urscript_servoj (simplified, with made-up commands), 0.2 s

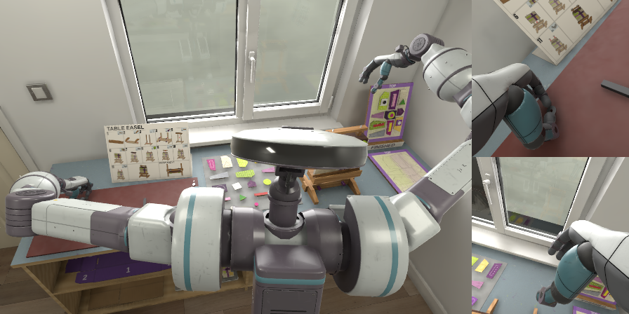R joints 142 58 -110 67 120 -63 3, 848 -463 535, -5 33 -94, 99 16 0, 76, tips 21 10 153, 30 106 155, 6 106 154. L joints 85 80 -99 55 152 -37 -74, 577 856 18, 0 0 -100, -97 22 0, 4, tips 24 -40 133, 27 -74 135, 9 -54 86. Torso joints 478. Base. Camera -313 111 1112, 75 0 -67, 2 -100 2
right: servoj([2.4812, 1.0093, -1.9172, 1.1726, 2.1002, -1.1049, 0.0486])
right: rq_move(92)
right: set_thumb([0.021, 0.010, 0.153])
right: set_index([0.030, 0.106, 0.155])
right: set_middle([0.006, 0.106, 0.154])
left: servoj([1.4891, 1.4041, -1.7300, 0.9571, 2.6606, -0.6517, -1.2929])
left: rq_move(246)
left: set_thumb([0.024, -0.040, 0.133])
left: set_index([0.027, -0.074, 0.135])
left: set_middle([0.009, -0.054, 0.086])
set_torso([0.478])
set_base([0.000, 0.000, 0.0000])

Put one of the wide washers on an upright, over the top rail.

right: servoj([2.4805, 1.0084, -1.9174, 1.1719, 2.1002, -1.1045, 0.0486])
right: set_index([0.030, 0.107, 0.155])
left: servoj([1.5048, 1.4181, -1.7264, 0.9760, 2.6289, -0.6518, -1.2683])
left: rq_move(253)
left: set_thumb([0.024, -0.042, 0.132])
left: set_index([0.027, -0.072, 0.134])
set_base([0.000, 0.000, -0.0001])
